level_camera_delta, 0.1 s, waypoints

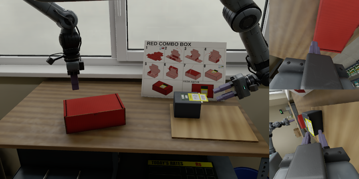R 357 462 978, -89 44 9, 43 90 -4, 30. L -265 425 996, 0 100 0, 25 0 -97, 0. Base. Camera 561, -1 41 91, 100 1 0

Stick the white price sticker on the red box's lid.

R494508499500500503500 L500500500 B500500500
